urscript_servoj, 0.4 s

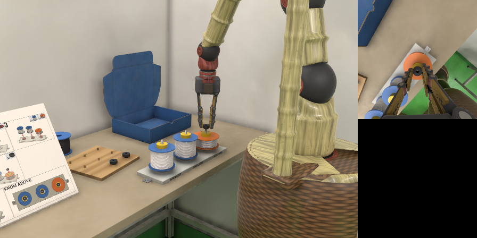R joints 11 15 25 108 0 32 -151, 510 -88 123, -1 0 -100, -64 -77 0, 26. Torso joints 244. Base. Camera -512 947 596, 72 -63 -30, -66 -76 1
servoj([0.1851, 0.2613, 0.4441, 1.8877, 0.0043, 0.5509, -2.6395])
rq_move(205)
set_torso([0.244])
set_base([0.000, 0.000, 0.0000])

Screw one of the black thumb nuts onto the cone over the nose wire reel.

servoj([0.1852, 0.2752, 0.4544, 1.8844, 0.0046, 0.5293, -2.6399])
rq_move(226)
set_base([0.000, 0.000, 0.0001])
